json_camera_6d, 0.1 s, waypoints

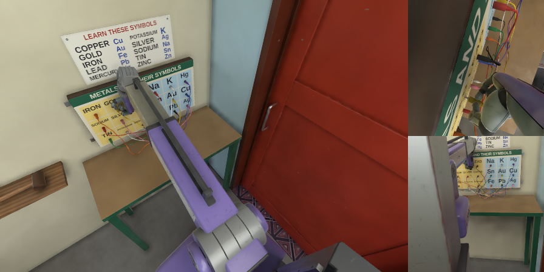R -424 -122 881, -85 43 30, 48 40 78, 0, tips 16 37 105, 19 57 104, 7 32 70, -8 29 64, -17 31 56. Base. Camera 855, 0 -67 -74
{"arm": {"position": [-0.424, -0.122, 0.881], "rotation": [-0.211, -0.810, 0.547, 0.479, 0.403, 0.780], "gripper": 0.000, "thumb": [0.016, 0.037, 0.105], "index": [0.019, 0.057, 0.104], "middle": [0.007, 0.032, 0.070], "ring": [-0.008, 0.029, 0.064], "little": [-0.017, 0.031, 0.056]}, "base": [0.000, 0.000, 0.000]}

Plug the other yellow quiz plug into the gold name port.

{"arm": {"position": [-0.425, -0.122, 0.885], "rotation": [-0.233, -0.857, 0.460, 0.418, 0.338, 0.843], "gripper": 0.000, "thumb": [0.019, 0.045, 0.099], "index": [0.020, 0.049, 0.099], "middle": [0.007, 0.032, 0.070], "ring": [-0.008, 0.029, 0.063], "little": [-0.017, 0.031, 0.057]}, "base": [0.000, 0.000, 0.000]}
